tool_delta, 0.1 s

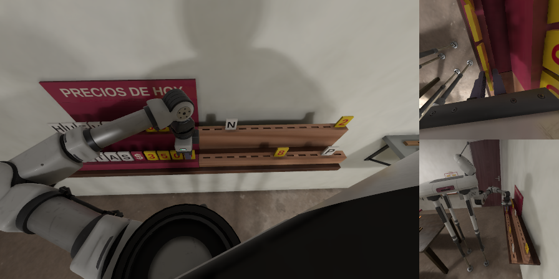R -78 488 314, 1 100 0, -2 0 100, 16. Base. Head -23 52. Camera 1425, 0 79 61, 100 0 0

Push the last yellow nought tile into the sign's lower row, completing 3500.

R500500500 B500500500 E500500
